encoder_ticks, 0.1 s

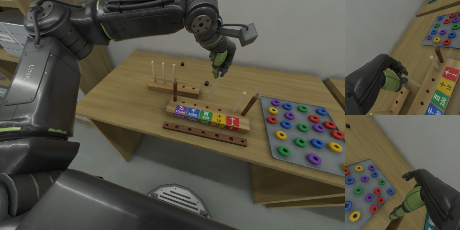R joints 103 64 -68 58 93 -87 -24, 537 -501 1014, 1 0 -100, 94 35 1, 96, tips 15 -12 123, 23 106 124, 6 106 125, -10 40 66, -21 39 60. L joints 111 25 -89 99 81 -65 47, 503 -23 981, 8 -6 -100, -83 55 -10, 1, tips 15 -38 124, 24 -57 126, 6 -50 124, -10 -41 57, -22 -41 51. Torso joints 262. Base. Camera 95 20 1224, 60 18 -78, 29 -96 0
3218,2772,1273,2712,3106,1060,1772,96,15,-12,123,23,106,124,6,106,125,-10,40,66,-21,39,60,3314,2334,1031,3177,2969,1310,2580,1,15,-38,124,24,-57,126,6,-50,124,-10,-41,57,-22,-41,51,262,0,0,2048

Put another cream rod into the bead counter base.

3218,2771,1273,2712,3105,1060,1773,96,15,-12,123,23,106,124,5,106,125,-10,40,67,-21,39,60,3318,2284,1034,3190,2949,1303,2641,0,16,-47,121,22,-48,123,6,-50,124,-10,-43,56,-21,-41,51,261,0,0,2048
